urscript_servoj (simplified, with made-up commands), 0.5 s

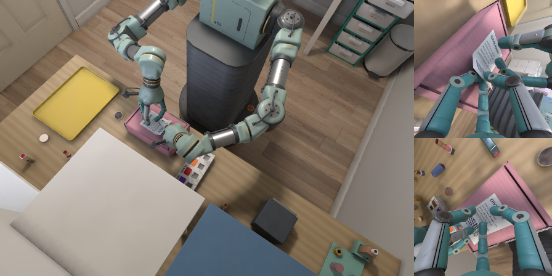R joints 69 19 -57 105 97 -127 -88, 574 -44 108, 44 16 -88, -83 -31 -47, 30, tips 0 -23 147, 20 12 146, -20 11 147. L joints 85 22 -88 60 -76 93 -92, 564 24 90, -28 -67 -69, 1 -72 70, 0, tips 0 9 146, 6 -2 146, -6 -3 146. Torso joints 253. Base. Camera 872 332 1035, -35 -15 -92, -54 84 7
right: servoj([1.2119, 0.3379, -0.9897, 1.8312, 1.6930, -2.2141, -1.5296])
right: rq_move(201)
right: set_thumb([0.000, -0.023, 0.147])
right: set_index([0.020, 0.012, 0.146])
right: set_middle([-0.020, 0.011, 0.147])
left: servoj([1.4812, 0.3906, -1.5309, 1.0486, -1.3278, 1.6196, -1.6131])
left: rq_move(255)
left: set_thumb([0.000, 0.009, 0.146])
left: set_index([0.006, -0.002, 0.146])
left: set_middle([-0.006, -0.003, 0.146])
set_torso([0.253])
set_base([0.000, 0.000, 0.0000])

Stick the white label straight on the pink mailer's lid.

right: servoj([1.1581, 0.3303, -0.9897, 1.8318, 1.6263, -2.1807, -1.5766])
right: set_index([0.020, 0.012, 0.147])
left: servoj([1.4811, 0.3896, -1.5312, 1.0470, -1.3280, 1.6197, -1.6133])
left: set_thumb([0.000, 0.000, 0.141])
left: set_index([-0.007, 0.004, 0.138])
left: set_middle([0.007, 0.004, 0.138])
set_base([0.000, 0.000, -0.0002])
